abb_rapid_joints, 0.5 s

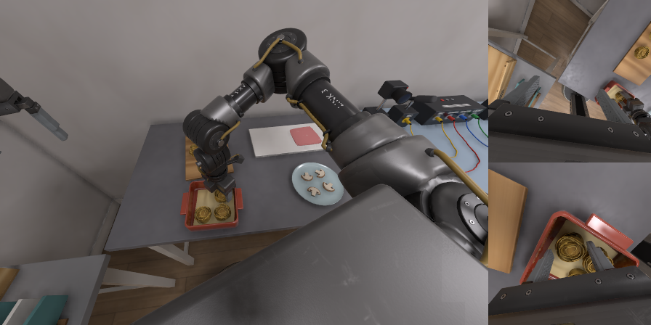R joints 100 9 -113 119 -67 -2 84, 406 -83 43, 0 0 -100, -91 -41 0, 64. L joints 137 24 -131 88 -74 42 145, 552 277 322, 0 0 -100, 0 -100 0, 110. Torso joints 762. Base. Head -26 52. Camera 119 -33 572, 56 -27 -78, -44 -90 0
T_ROB_R: MoveAbsJ [100.1,9.2,-113.0,119.3,-66.9,-1.5,83.8], vmax, fine, tool0;
T_ROB_R: g_MoveTo 63.9;
T_ROB_L: MoveAbsJ [137.0,24.0,-130.6,88.5,-74.2,42.4,145.0], vmax, fine, tool0;
T_ROB_L: g_MoveTo 110.0;
Set_torso [762.3];
Set_base [0.0,0.0,0.0];
Set_head [-26.1,51.6];

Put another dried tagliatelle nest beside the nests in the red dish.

T_ROB_R: MoveAbsJ [107.0,7.9,-113.5,103.1,-67.2,10.1,56.4], vmax, fine, tool0;
T_ROB_R: g_MoveTo 69.8;
T_ROB_L: MoveAbsJ [137.0,23.9,-130.7,88.3,-74.3,42.5,144.8], vmax, fine, tool0;
Set_base [0.1,0.0,0.0];
